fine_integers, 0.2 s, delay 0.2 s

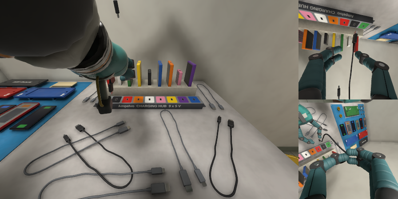R 510 117 429, 0 65 -76, 23 74 63, 0, tips 0 -7 130, 12 3 130, -12 4 130. L 459 96 169, 86 15 -49, -18 98 -1, 32, tips 0 25 145, 12 -24 147, -12 -24 147. Base. Head 0 33. Camera 197 0 259, 84 0 -54, 0 -100 0
50987,11729,42874,-3287,-28583,-10490,0,0,-706,12957,1151,310,12998,-1152,373,13047,45884,9606,16940,-1895,20798,1025,3192,0,2522,14500,1151,-2379,14701,-1152,-2381,14694,0,0,0,-11,5759

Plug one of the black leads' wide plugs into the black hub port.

50985,11713,42912,-3289,-28584,-10489,0,0,94,12409,1151,-116,12741,-1152,-241,12654,45885,9615,16938,-1896,20798,1027,3196,0,2512,14502,1152,-2445,14698,-1151,-2447,14690,0,-1,0,-21,5754
